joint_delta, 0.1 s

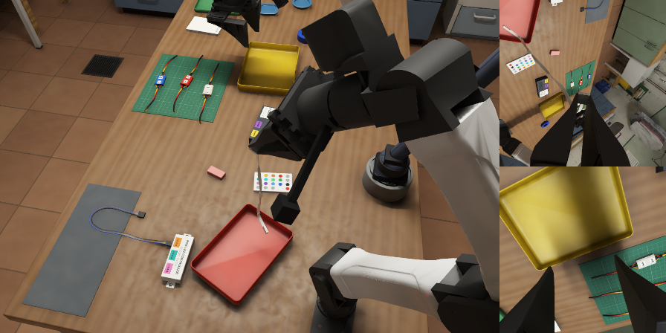R joints 0 27 72 83 89 3, 398 -295 117, -5 3 -100, 6 100 2, 75. L joints 31 -41 91 84 92 -69, 223 255 327, 63 -35 -70, 74 -3 68, 12. Camera 124 617 745, 19 -60 -78, -96 -29 -1

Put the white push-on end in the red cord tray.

L500500506500499500490
